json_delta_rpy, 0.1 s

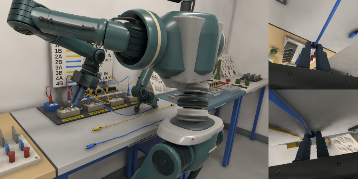R 323 -241 15, 9 -82 -57, 99 12 -1, 13. L 312 286 142, 1 45 -89, -98 -19 -11, 12. Base. Camera -397 653 408, 69 -68 -25, -69 -72 6

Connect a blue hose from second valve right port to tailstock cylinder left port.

{"right": {"position": {"x": 0.8, "y": 0.5, "z": 7.0}, "grip": 0.00}, "left": {"position": {"x": 0.8, "y": -0.7, "z": 2.1}, "grip": 0.00}}
